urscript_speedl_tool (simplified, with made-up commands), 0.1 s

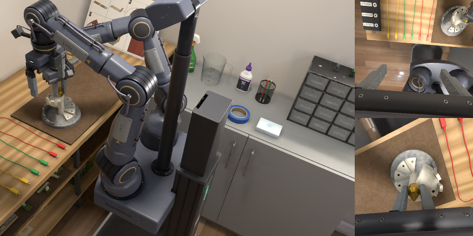R -325 986 1195, 0 100 0, -69 0 -72, 24. L -286 737 932, 0 100 0, 43 0 90, 110. Base. Camera 1983, 10 66 75, 99 -14 0

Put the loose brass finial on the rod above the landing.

right: speedl(in_tool([0.001, 0.004, 0.001, 0.00, 0.00, 2.05]), a=5)
right: rq_move(255)
left: speedl(in_tool([0.000, 0.000, 0.000, 0.00, 0.00, 0.00]), a=5)
left: rq_move(0)
set_base([0.000, 0.000, 0.00])
